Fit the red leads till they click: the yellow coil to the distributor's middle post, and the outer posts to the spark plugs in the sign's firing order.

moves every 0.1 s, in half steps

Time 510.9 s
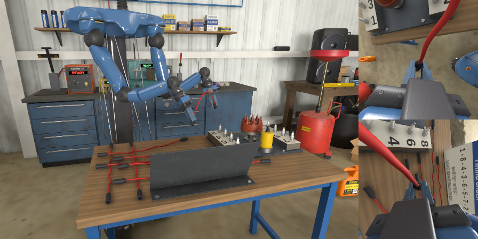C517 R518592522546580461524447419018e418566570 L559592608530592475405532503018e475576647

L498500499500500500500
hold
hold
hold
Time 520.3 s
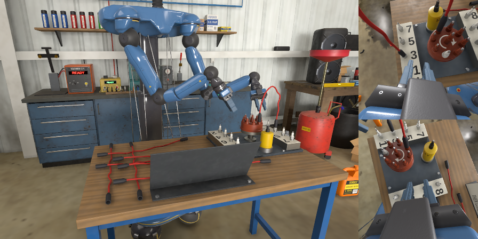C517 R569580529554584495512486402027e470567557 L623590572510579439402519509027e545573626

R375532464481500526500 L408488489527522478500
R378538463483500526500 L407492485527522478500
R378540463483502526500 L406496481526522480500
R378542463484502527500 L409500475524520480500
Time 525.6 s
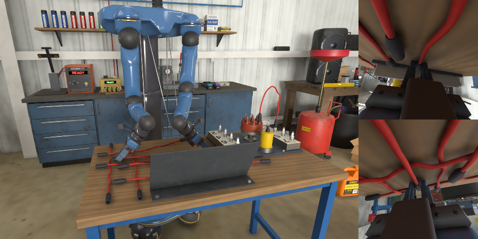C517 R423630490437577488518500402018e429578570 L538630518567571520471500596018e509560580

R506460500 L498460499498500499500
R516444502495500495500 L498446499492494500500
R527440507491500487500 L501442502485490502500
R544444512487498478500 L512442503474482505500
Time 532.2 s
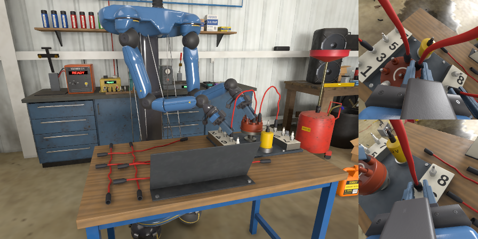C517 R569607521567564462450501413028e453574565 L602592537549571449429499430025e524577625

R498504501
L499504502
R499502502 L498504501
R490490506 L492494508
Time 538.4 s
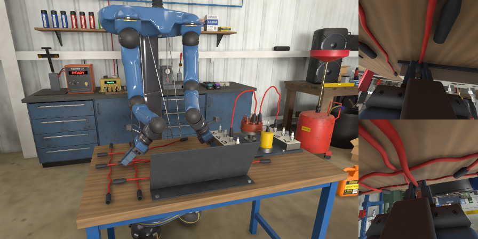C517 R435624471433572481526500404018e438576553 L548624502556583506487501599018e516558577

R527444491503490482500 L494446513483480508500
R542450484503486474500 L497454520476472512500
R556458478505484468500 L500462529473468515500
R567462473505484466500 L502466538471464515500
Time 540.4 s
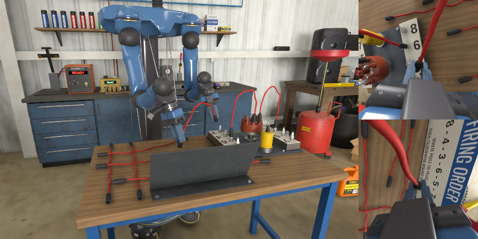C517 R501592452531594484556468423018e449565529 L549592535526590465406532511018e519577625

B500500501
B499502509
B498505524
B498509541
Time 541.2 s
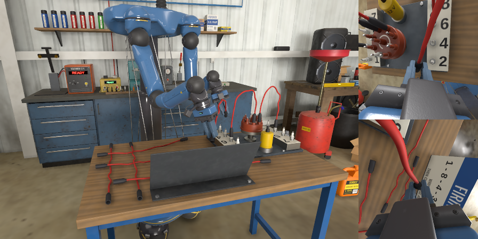C517 R540592470534594491571468437018e473565534 L569593561533590471406531490018e521577642

B497512555
B498509544
R495500497501500498500 L495498497 B498506529
hold
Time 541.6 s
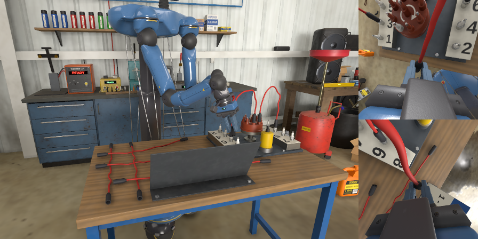C517 R563592486535594495579468447018e488565540 L579592580536590476408531477018e520577654

hold
hold
hold
hold
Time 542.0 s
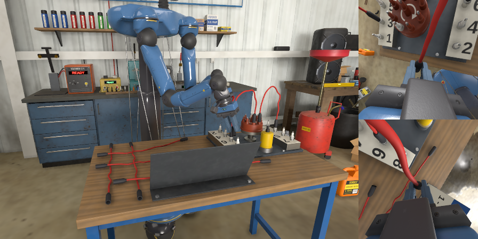C517 R562592485535593496579468447018e487565540 L579592580537590476408532477018e520577654

hold
R529478516514506495500 L506470491491490504500
R558458530527514491500 L513438475482480505500
R583446537534522489500 L523426461474474505500
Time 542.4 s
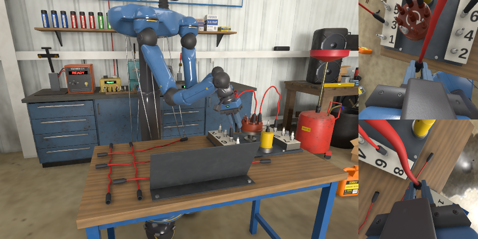C517 R568587489538592503575471440018e491562538 L580586578537589473409528469018e522577650

R598444543541526486500 L534426451466470503500
R606446554542528484500 L542436445457470499500
R606454560540530482500 L549452441454474496500
R600472566538530481500 L552478439453476491500
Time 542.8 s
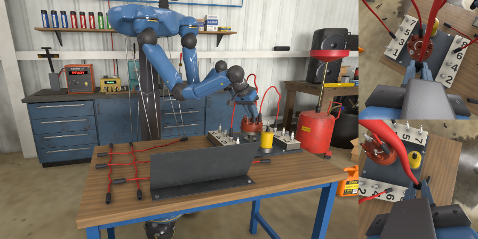C517 R591576500551584521557485419018e502554535 L589572565544578456419514443018e527575644

R592492564536530483500 L552500439453478489500
R578518554527526485500 L548524445461482490500
R564540540518520486500 L547538450472488490500
R548548528510512492500 L538542460483494493500
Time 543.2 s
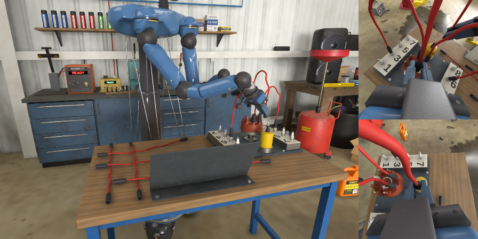C517 R609579513564572527540499408018e506554539 L600576553556560443428501430018e526576645

R533542515505504497500 L528538472493498496500
R515524506 L514522485
L503508497500500500500
R498500501
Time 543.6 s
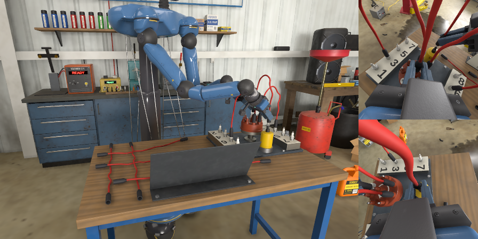C517 R613585514565571527538501408018e507553540 L605581549558557442429500429018e527576645

hold
hold
hold
R501506498 L499506498
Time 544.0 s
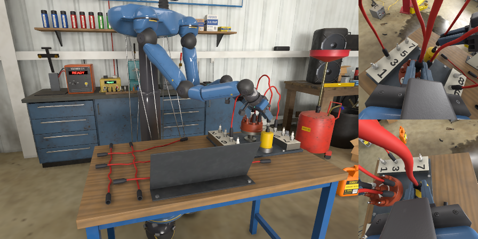C517 R613585515565571527538500408018e507553540 L604581549558557442429500429018e527576645

R499512498499502502500 L499512496
R499516498 L499518498
R500520500 L498522499
R500524500 L500524500
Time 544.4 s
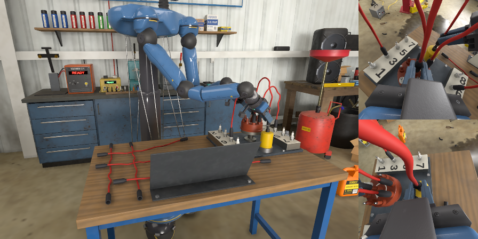C517 R613589514565572527538501407018e507553540 L604585549558557442429500430018e526576645

R500526500 L500526500
R501528498498500501500 L500526500501500502500
R501530496497500505500 L502530501
R502542494498500508500 L504544499507500506500
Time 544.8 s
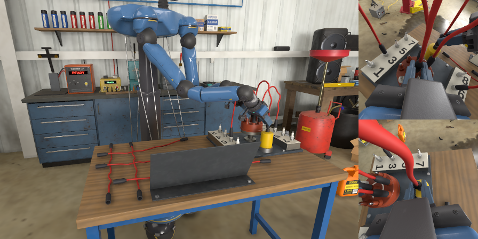C517 R613592514565572526538500407018e508552540 L604588549558556441429500430018e526576646

R502552492497500510500 L504558499510500509500
R503558490497500512500 L505562497511500511500
R503560490 L507560498513500512500
R503554490499502512500
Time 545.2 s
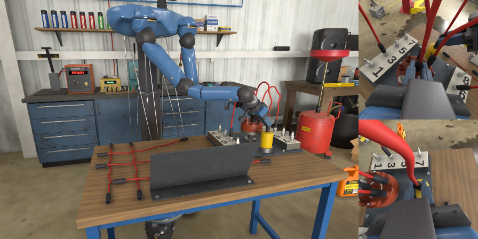C517 R613594514564572526538499408018e509550539 L604590549558556441429499429018e527575645

R503554490499502512500
hold
hold
R502534494500500506500 L504536499510500509500
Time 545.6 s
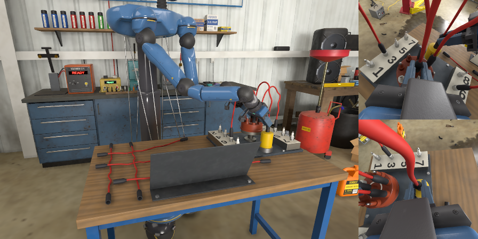C517 R613594514564572526538499408018e509550539 L604590549558556441429500430018e527576645

R499514498501500502500 L502514501505500505500
R499502498502500501500 L500502500503500503500
R498492499502502499500 L500492500
R498490499501502498500 L500490500502500501500
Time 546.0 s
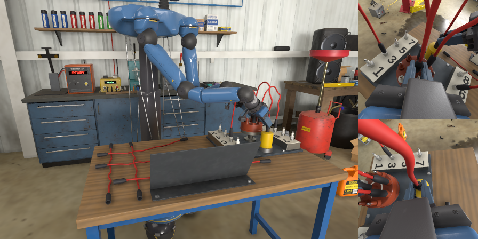C517 R613594514564572527538500408018e507554540 L604590549557558442429500430018e526576646

hold
hold
R498494499501500498510 L500494500499498498510
R500498500501500498509 L500496500499498498509
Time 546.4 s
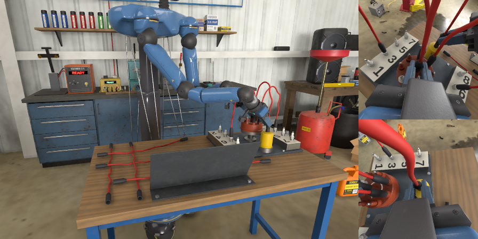C517 R613594514564572527538501408018e507553540 L604590549557558442429500429018e526576646

hold
hold
R499500502 L500500500498500499500
R496504501 L497504503
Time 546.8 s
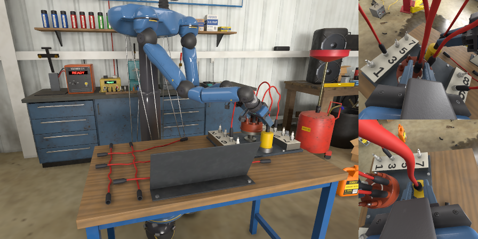C517 R614593514565571527538500408027e507553540 L604589549558557442430500429027e526576646

R488496497 L492496508
R479486492 L486486515
R470472490 L475474524
R464460486 L465462530
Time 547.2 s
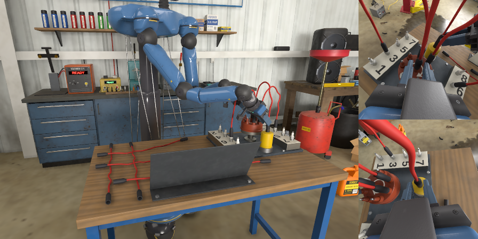C517 R610590513565571527538500408027e504555540 L601586552558557442430499429027e524577649

R462452486 L455450529
R466450489 L444446522
R477466492 L434450501
R489484495 L424458475
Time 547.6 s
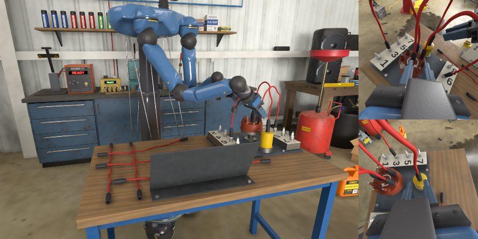C517 R603581510565571527538500407027e501557539 L589575556558557442429500429027e520577652

R497494497 L419466455
R499498498500500500513 L419470447500500500513
L430476452
L446482463
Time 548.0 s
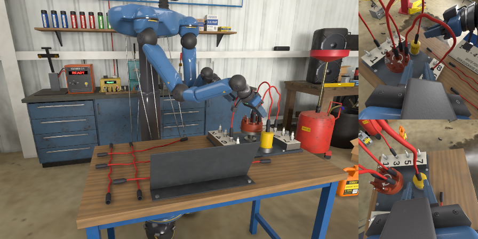C517 R602580510565571527538500407027e501557539 L572568546558557442430500429027e520576646

R499500502 L470490480
L489496495
hold
hold
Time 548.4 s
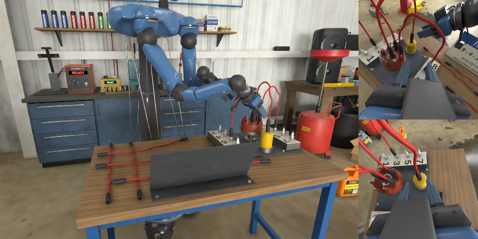C517 R602580510565571527538500407040e501557539 L568567543558557442430500429040e519576643

hold
hold
L500500500
hold
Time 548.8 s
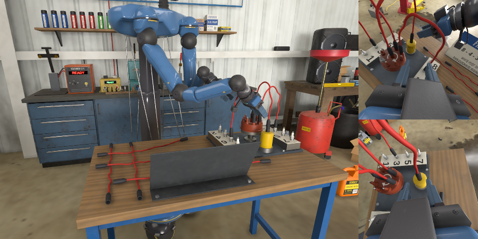C517 R602580510565571527538500407040e501557539 L568567543558557442430500429040e519576643

B501499497
B502499489
B505498477
B508497464
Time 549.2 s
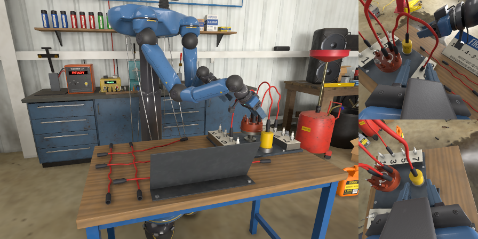C517 R597580503566571523533500406040e498557537 L565567538555557439426499433040e520576641

B511496453
B512495444
B513494436
B515493430
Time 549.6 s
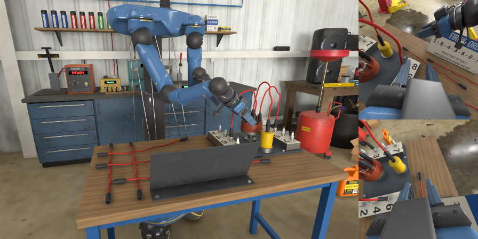C517 R576580476569571511516500401040e486557529 L550567516543557430415499447040e524576627

B516493426
B516493425
B515493425
B515493428
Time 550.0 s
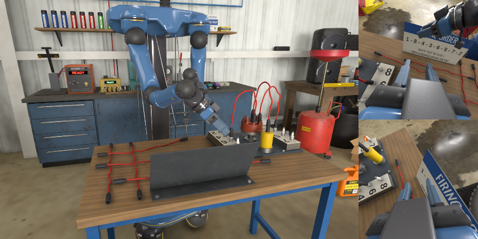C517 R541580448570571495493500400040e466557520 L526567493526557422405500468040e526576607

B514494432
B513495438
B512495446
B510496456
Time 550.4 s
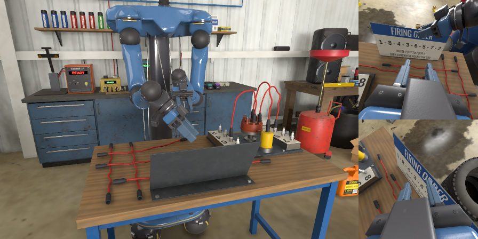C517 R511580433568571483475500403040e449557517 L504567480512557419401500485040e524576591

B507497467
B504499479
B502500491
hold
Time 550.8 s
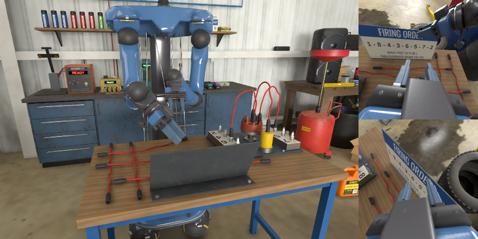C517 R501580429567571479470500405040e442557517 L496567476508557418400500490040e523576585

hold
hold
hold
hold
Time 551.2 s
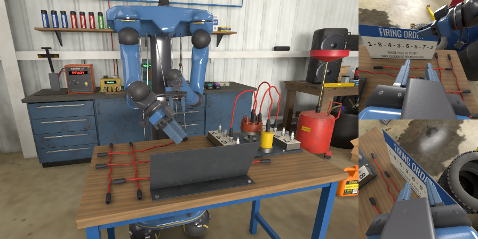C517 R502580430567571479470500405040e442557517 L497567477508557418400500490040e523576585

R484508504499498510500 L511512497508508492500
R470516511501494521500 L526526497519518484500
R461522514501490527500 L536538495527524478500
R455528513501490534500 L543544495532528475500
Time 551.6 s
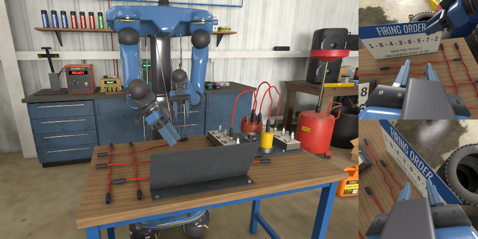C517 R494584432556581482475496403040e442557517 L503574476505568427401513506040e524576583

R449534511501490535500 L545546494534530474500
R445536512500490537500 L545546494535530472500
R443536511502488538500 L545546496533530472500
R443534511502488538500 L547546496533530472500
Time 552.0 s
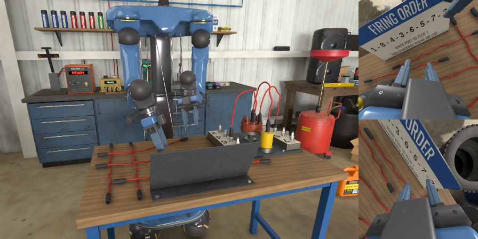C517 R482592434532594487485491401040e443557517 L513584475506584445410528533040e525574576

R443534511502490538500 L549546497535530472500
R443536511502490540500 L551544495535530472500
R443536511502488540500 L551542495535530470500
R441534511502488540500 L551542495535530470500
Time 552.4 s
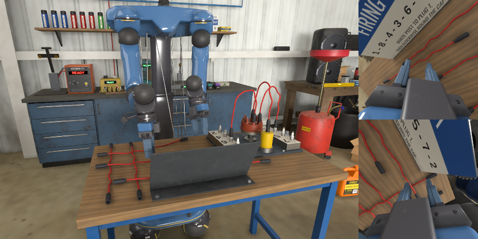C517 R470600436504599489497489401040e444557517 L524594474515593467427533561040e526571567

R441534511502488540500 L551542497533532472500
R441532511500488537500 L551542495533532472500
R441530511500490537500 L551542495535530472500
R441532511502490540500 L551540495535530472500
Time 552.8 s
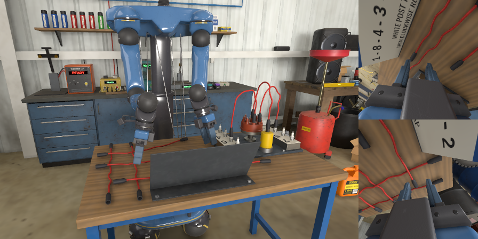C517 R457607439477597489508491401040e445559520 L535604472529595487451526583040e527567559

R442530509502488540500 L553538494533530472500
R444530510502488540500 L553538494533532472500
R444528510502488540500 L552538493532532473500
R445526510500490537500 L550536493530528473500
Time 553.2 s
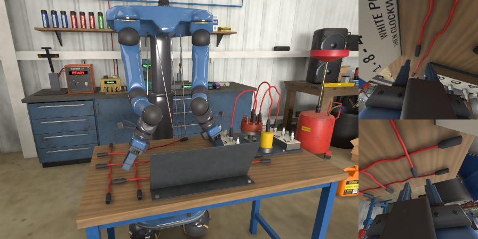C517 R444613440450586487519497402040e446561523 L547612471547588501477511597040e527562551

R452522508499492533500 L543530493527524476500
R463518507501492527500 L533522494522520481500
R481510503500494515500 L519512497511512491500
L506504500503504497500
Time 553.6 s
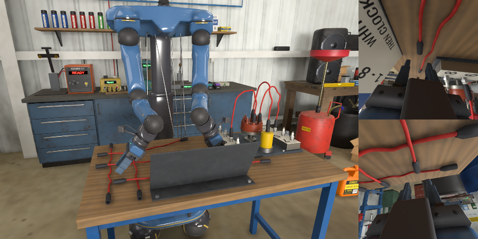C517 R437617441438577484524500403040e446562525 L553617470557582506489500599040e527558545

R499498502500500500500
hold
hold
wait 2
R502498501
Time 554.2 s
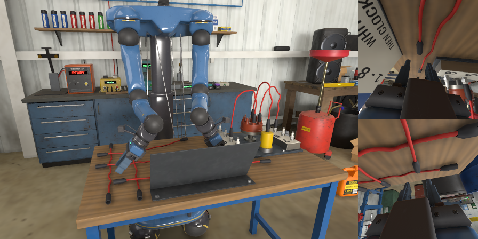C517 R437617441438577485524500403040e446562525 L553617470557582506489500599040e527558545

hold
hold
R500500500
hold
R500508500500502500491 L500506500500500500489
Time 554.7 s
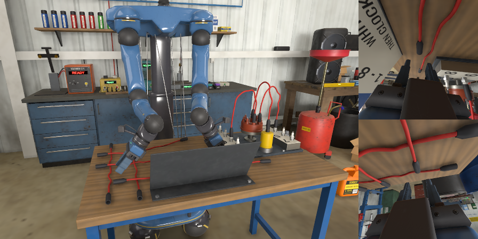C517 R438617441438577485524500403040e446562525 L553617470557582506489500599040e527558545

R500520500 L498520499
R501532498500502500500 L499534498
R501540498 L499540498
R501540498500502500500 L499540498
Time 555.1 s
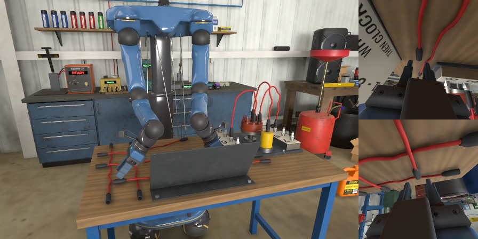C517 R438623441437577486523500403040e447560522 L553623469557582506489500599029e526556543

R500538500 L500538500
R502530501 L500530500498500501500
R502522501 L500522500
R500512500498500499500 L500514500
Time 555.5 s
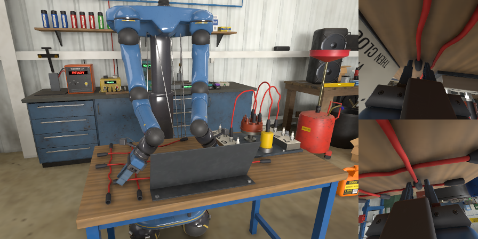C517 R438630441437577486522500402031e448558519 L553630469557582506489500599029e526554541

R500504500
hold
hold
R500502500500500500469 L500500500500500500471
hold
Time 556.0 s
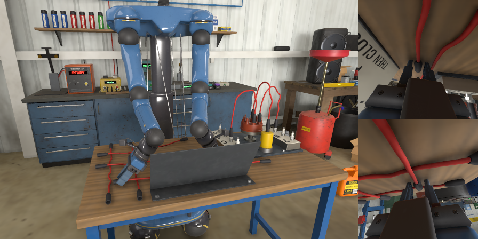C517 R438630441437576486522500402031e448558519 L553631469557582506489501599029e526554540

hold
hold
hold
hold
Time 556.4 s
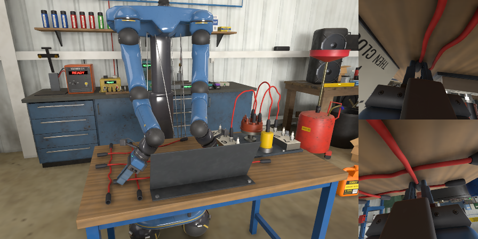C517 R438630441437576486522500402018e448558519 L553631469557582506489501599018e526554540

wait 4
L502502499
hold
hold
R502482499 L501482498
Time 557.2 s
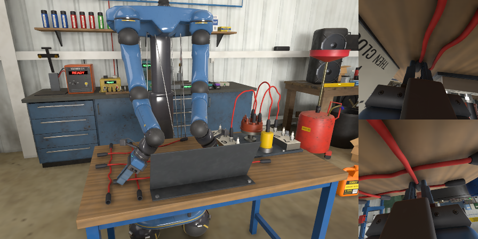C517 R438630441437576486522500402018e448558519 L553630469557582506489500599018e526554540

R504460499 L499458498
R508436502495500497500 L496436499493498502500
R513420506488502491500 L498420501484496504500
R519406505479502486500 L503408503476492506500
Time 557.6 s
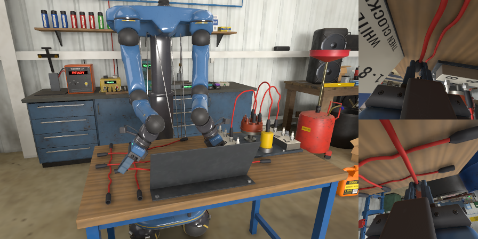C517 R440616441441579481521492403018e446563526 L553616469555584500487508599018e527560547

R526396505474504483500 L512398503467488506500
R531390500469506477500 L518390501461486508500
R536384497467506477500 L523384498458486509500
R540382498465508476500 L526382497456484509500
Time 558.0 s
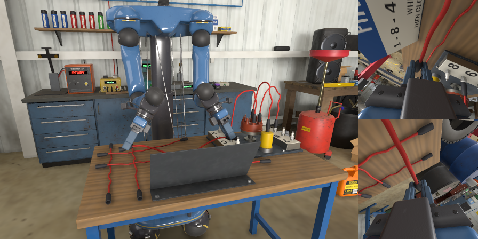C517 R448591442454581463514466407018e444567533 L557591469550584480476536590018e530566556

R542382499464508474500 L529382500456484509500
R541384501462508471500 L529382506454482510500
R540384505463510469500 L529382508452482510500
R540384505462510471500 L529384508454482510500
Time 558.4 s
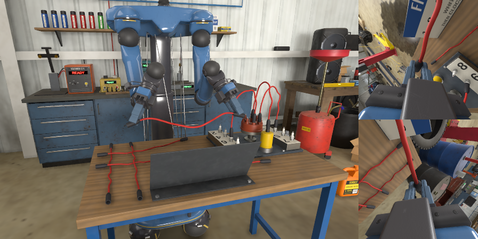C517 R456565442468576444497440420018e446567534 L563565470548577458462562569018e532567559

R540388505464508472500 L529388508458484511500
R534402503469506475500 L523402506464486509500
R527418501474504481500 L519420505471488507500
R516452500485502488500 L512452501482492504500
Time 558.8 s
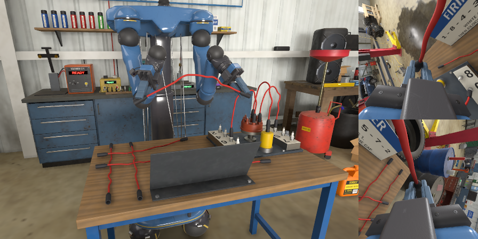C517 R464545443478567429483426435018e450565532 L568546472548568444451574547018e535566557

R506484500
L500498500
L498500499
hold
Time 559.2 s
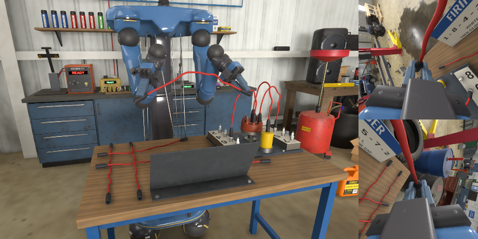C517 R464545443479567429482426436018e450565532 L568545471549567444451574546018e535566557

hold
L499498502
hold
L499498502
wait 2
R499498502
R499490502e500492500 L500492500e499492502
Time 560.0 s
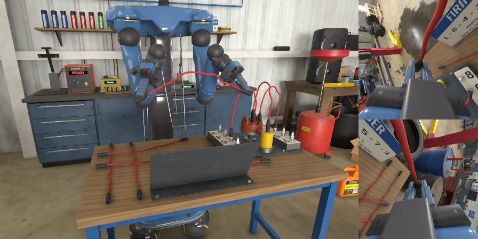C517 R464545443479567429482426436018e450565532 L568545472549567444451574546018e535566557

R500476500e500476500 L499476502e499476502
R500460500e501462498 L499458502e500462500
R499450502e503456497 L499450502e501456496
R499448502e503456495 L499450502e501456496
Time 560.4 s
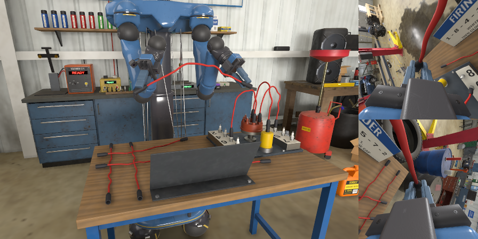C517 R464535443479567429482426436018e451557531 L568535472549567444451574546018e535559556

R500454500e503458497 L500454500e501458498
R500462500e499460502 L500462500e499462502
R500476500e495468509 L500476500e499468510
hold
